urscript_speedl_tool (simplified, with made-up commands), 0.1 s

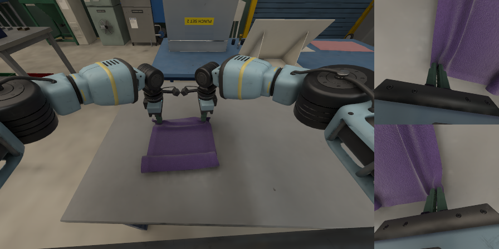R 75 436 432, 1 100 -1, -6 1 100, 4. L -124 434 420, 0 100 2, 5 2 -100, 4. Base. Head -3 48. Camera 473, 0 74 67, 100 0 0

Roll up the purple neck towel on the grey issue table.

right: speedl(in_tool([0.001, -0.046, -0.085, 0.00, 0.00, 0.00]), a=5)
right: rq_move(245)
left: speedl(in_tool([-0.004, 0.044, -0.085, 0.00, 0.00, 0.00]), a=5)
left: rq_move(255)
set_base([0.000, 0.000, 0.00])
set_head([0.00, 0.00])
